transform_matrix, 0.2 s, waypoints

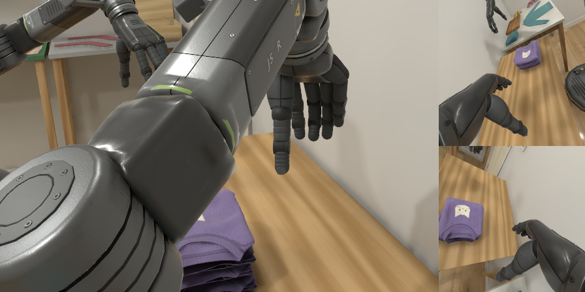R 488 -275 251, -2 -3 -100, 69 72 -4, 96, tips 15 -12 123, 21 106 124, 4 106 125, -13 107 122, -27 101 104. L 450 245 207, 0 -6 -100, -27 96 -6, 96, tips 15 12 123, 21 -105 124, 4 -106 125, -12 -106 122, -27 -101 104. Base. Camera 179 -789 489, 36 86 -37, 91 -40 -5
right matrix: -0.721 0.693 -0.023 0.488 0.693 0.720 -0.033 -0.275 -0.007 -0.040 -0.999 0.251; gripper: 0.096; thumb: 0.015 -0.012 0.123; index: 0.021 0.106 0.124; middle: 0.004 0.106 0.125; ring: -0.013 0.107 0.122; little: -0.027 0.101 0.104
left matrix: -0.963 -0.269 0.002 0.450 -0.269 0.961 -0.062 0.245 0.015 -0.060 -0.998 0.207; gripper: 0.096; thumb: 0.015 0.012 0.123; index: 0.021 -0.105 0.124; middle: 0.004 -0.106 0.125; ring: -0.012 -0.106 0.122; little: -0.027 -0.101 0.104
base: 0.000 0.000 0.000

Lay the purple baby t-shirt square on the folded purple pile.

right matrix: -0.686 0.727 -0.010 0.480 0.727 0.686 -0.020 -0.321 -0.008 -0.021 -1.000 0.252; index: 0.021 0.105 0.124; little: -0.028 0.104 0.102
left matrix: -0.943 -0.332 -0.002 0.457 -0.332 0.943 -0.006 0.260 0.004 -0.005 -1.000 0.211; thumb: 0.015 0.012 0.122; little: -0.028 -0.104 0.102
